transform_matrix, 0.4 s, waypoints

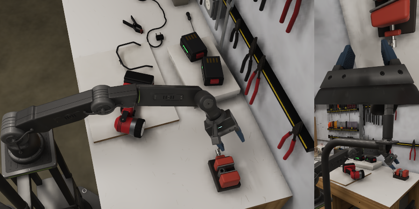R 694 -211 85, 42 -51 -75, -87 3 -50, 64. Camera 291 -724 1187, 15 54 -83, 97 -26 0
matrix: -0.278 -0.866 0.416 0.694 -0.857 0.028 -0.514 -0.211 0.433 -0.500 -0.750 0.085; gripper: 0.064

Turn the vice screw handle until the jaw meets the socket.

matrix: -0.280 -0.864 0.419 0.662 -0.857 0.028 -0.514 -0.210 0.432 -0.503 -0.748 0.066
